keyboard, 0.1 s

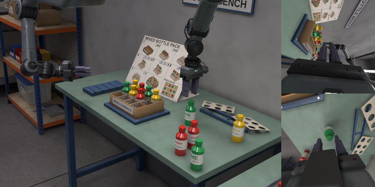R 231 550 1412, 0 100 0, 79 0 61, 44. L -247 535 1630, 100 0 5, 0 -100 0, 14. Base. Camera 704, 1 37 93, 100 -3 0

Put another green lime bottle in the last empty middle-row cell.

R> d2 f5 s1
